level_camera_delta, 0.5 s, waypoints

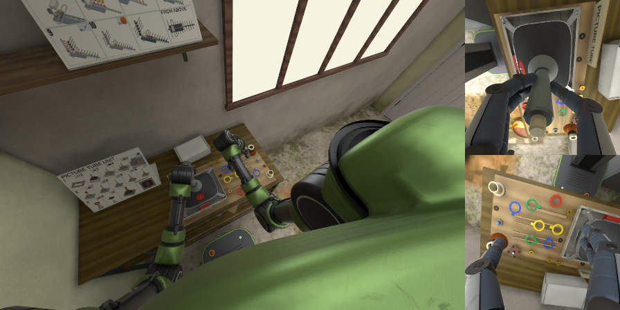R 40 753 423, 11 99 -10, -69 0 -72, 122, tips 0 -70 146, 12 69 147, -12 69 147. L -213 777 314, 0 100 0, -27 0 96, 17, tips 0 18 144, 12 -16 146, -12 -17 147. Base. Camera 1807, 0 85 52, 100 0 0

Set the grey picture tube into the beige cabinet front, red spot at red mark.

R500500499500500500458t500522500i500478500m500478500 L497502504500500500485t500471483i500525487m500527487 B500500500
